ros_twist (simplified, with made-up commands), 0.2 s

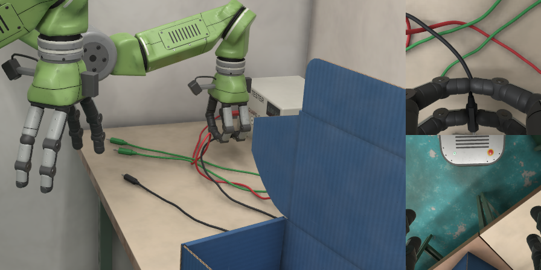R 318 3 188, 0 0 -100, 0 100 0, 126, tips 18 -74 147, 18 74 147, -18 74 147, -18 -74 147. L 402 523 52, 0 0 -100, -68 73 0, 0, tips 19 3 130, 18 -9 131, -18 -11 129, -18 10 129. Base. Camera 777 -768 571, -29 89 -36, 94 33 5

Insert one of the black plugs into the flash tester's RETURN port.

right_twist: {linear: {x: 0.000, y: 0.000, z: 0.000}, angular: {x: 0.00, y: 0.00, z: 0.00}}
right_gripper: {position: 0.126}
right_thumb: {thumb_x: 0.000, thumb_y: 0.000, thumb_z: 0.000}
right_index: {index_x: 0.000, index_y: 0.000, index_z: 0.000}
right_middle: {middle_x: 0.000, middle_y: 0.000, middle_z: 0.000}
right_ring: {ring_x: 0.000, ring_y: 0.000, ring_z: 0.000}
left_twist: {linear: {x: 0.065, y: 0.060, z: -0.037}, angular: {x: -0.04, y: 0.01, z: -0.65}}
left_gripper: {position: 0.000}
left_thumb: {thumb_x: 0.000, thumb_y: 0.000, thumb_z: 0.000}
left_index: {index_x: 0.000, index_y: 0.000, index_z: 0.000}
left_middle: {middle_x: 0.000, middle_y: 0.000, middle_z: 0.000}
left_ring: {ring_x: 0.000, ring_y: -0.003, ring_z: 0.006}
cmd_vel: {linear: {x: 0.000, y: 0.000}, angular: {z: 0.00}}
